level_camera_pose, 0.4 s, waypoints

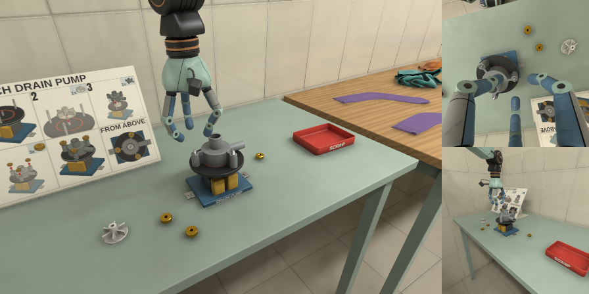R -71 231 470, 0 100 0, -97 0 23, 47, tips 0 -31 147, 28 16 147, -27 16 147. Camera 422, -2 51 86, 100 5 0
R482558367500600500403500523047t500500500i500500500m500500500

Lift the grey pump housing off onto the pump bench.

R493559379501600500418501558047
